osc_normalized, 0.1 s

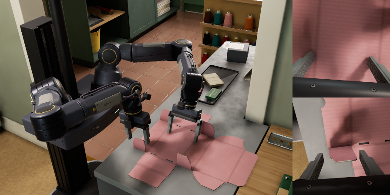R 416 -108 59, 10 0 -99, 99 0 10, 72. L 529 43 18, 0 -34 -94, -100 -1 0, 110. Base. Camera 1002 -901 888, -47 69 -55, 84 54 -4

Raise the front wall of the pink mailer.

[0.028, -0.004, -0.020, 0.000, 0.000, 0.000, -0.31, 0.000, 0.001, -0.008, 0.000, 0.000, 0.000, -1.00, 0.000, 0.000, 0.000]
